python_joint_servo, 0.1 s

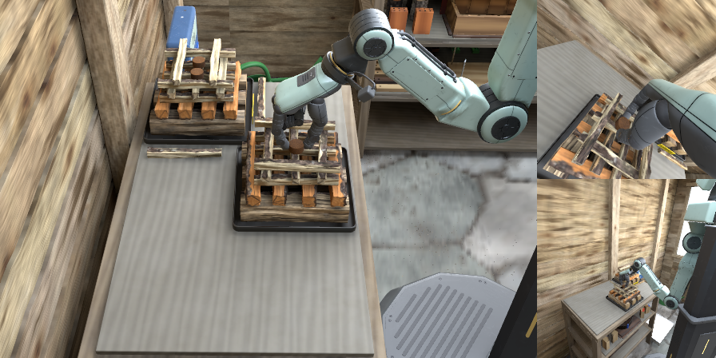R joints -44 1 131 -5 -95 6, 401 308 169, 0 0 -100, 81 58 0, 12, tips 19 34 148, 21 78 150, 8 54 76, -13 52 68. Torso joints 712. Base. Camera -137 1154 1015, 42 -59 -69, -81 -59 1
arm.servo_j([-0.763, 0.009, 2.292, -0.090, -1.663, 0.106])
arm.gripper.move(0.012)
arm.move_thumb(0.019, 0.034, 0.148)
arm.move_index(0.021, 0.078, 0.150)
arm.move_middle(0.008, 0.054, 0.076)
arm.move_ring(-0.013, 0.052, 0.068)
torso.move(0.712)
base.move(0.000, 0.000, 0.000)

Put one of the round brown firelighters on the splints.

arm.servo_j([-0.759, 0.007, 2.295, -0.084, -1.660, 0.104])
arm.gripper.move(0.000)
arm.move_thumb(0.021, 0.046, 0.146)
arm.move_index(0.023, 0.066, 0.147)
arm.move_middle(0.008, 0.053, 0.076)
